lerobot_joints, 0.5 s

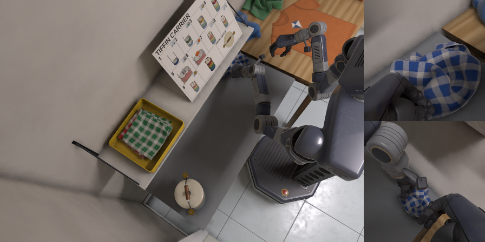R joints 19 8 27 115 41 -104 -50, 388 -306 164, 9 15 -98, 91 38 14, 30, tips 15 25 125, 24 69 126, 7 69 125, -10 40 66, -22 39 60. L joints -33 42 -29 44 -9 -56 62, 536 -173 18, 0 -12 -99, -100 5 0, 0, tips 15 -53 123, 24 -48 125, 5 -40 120, -10 -43 56, -22 -41 51. Torso joints 655. Base. Camera 205 588 1484, 29 -21 -93, -82 -56 -13
{"right_j1.pos": 19.3, "right_j2.pos": 8.2, "right_j3.pos": 26.7, "right_j4.pos": 114.7, "right_j5.pos": 41.5, "right_j6.pos": -103.5, "right_j7.pos": -50.2, "right_grip.pos": 31, "right_thumb_x.pos": 15.1, "right_thumb_y.pos": 24.6, "right_thumb_z.pos": 124.6, "right_index_x.pos": 24.0, "right_index_y.pos": 69.1, "right_index_z.pos": 125.8, "right_middle_x.pos": 6.6, "right_middle_y.pos": 69.2, "right_middle_z.pos": 125.4, "right_ring_x.pos": -9.9, "right_ring_y.pos": 40.2, "right_ring_z.pos": 66.1, "right_little_x.pos": -21.5, "right_little_y.pos": 39.1, "right_little_z.pos": 59.8, "left_j1.pos": -32.6, "left_j2.pos": 42.5, "left_j3.pos": -29.3, "left_j4.pos": 43.6, "left_j5.pos": -9.2, "left_j6.pos": -55.6, "left_j7.pos": 62.4, "left_grip.pos": 0, "left_thumb_x.pos": 14.9, "left_thumb_y.pos": -52.9, "left_thumb_z.pos": 122.6, "left_index_x.pos": 23.9, "left_index_y.pos": -48.5, "left_index_z.pos": 125.2, "left_middle_x.pos": 5.2, "left_middle_y.pos": -40.0, "left_middle_z.pos": 120.1, "left_ring_x.pos": -10.0, "left_ring_y.pos": -43.0, "left_ring_z.pos": 55.9, "left_little_x.pos": -21.8, "left_little_y.pos": -41.5, "left_little_z.pos": 51.0, "t1.pos": 655.0, "forward.pos": 0.0, "left.pos": 0.0, "turn_left.pos": 0.0}

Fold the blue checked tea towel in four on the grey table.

{"right_j1.pos": 19.3, "right_j2.pos": 8.2, "right_j3.pos": 26.7, "right_j4.pos": 114.7, "right_j5.pos": 41.5, "right_j6.pos": -103.5, "right_j7.pos": -50.1, "right_grip.pos": 31, "right_thumb_x.pos": 15.2, "right_thumb_y.pos": 25.0, "right_thumb_z.pos": 124.6, "right_index_x.pos": 23.9, "right_index_y.pos": 68.9, "right_index_z.pos": 125.7, "right_middle_x.pos": 6.6, "right_middle_y.pos": 69.3, "right_middle_z.pos": 125.4, "right_ring_x.pos": -10.2, "right_ring_y.pos": 40.0, "right_ring_z.pos": 65.4, "right_little_x.pos": -21.3, "right_little_y.pos": 39.2, "right_little_z.pos": 59.9, "left_j1.pos": -29.7, "left_j2.pos": 38.2, "left_j3.pos": -29.4, "left_j4.pos": 56.6, "left_j5.pos": -9.0, "left_j6.pos": -62.4, "left_j7.pos": 58.4, "left_grip.pos": 0, "left_thumb_x.pos": 15.3, "left_thumb_y.pos": -42.8, "left_thumb_z.pos": 124.6, "left_index_x.pos": 23.6, "left_index_y.pos": -50.3, "left_index_z.pos": 125.1, "left_middle_x.pos": 6.3, "left_middle_y.pos": -50.0, "left_middle_z.pos": 125.1, "left_ring_x.pos": -10.0, "left_ring_y.pos": -42.0, "left_ring_z.pos": 58.9, "left_little_x.pos": -20.8, "left_little_y.pos": -40.5, "left_little_z.pos": 53.0, "t1.pos": 655.0, "forward.pos": 0.0, "left.pos": -0.1, "turn_left.pos": 0.0}
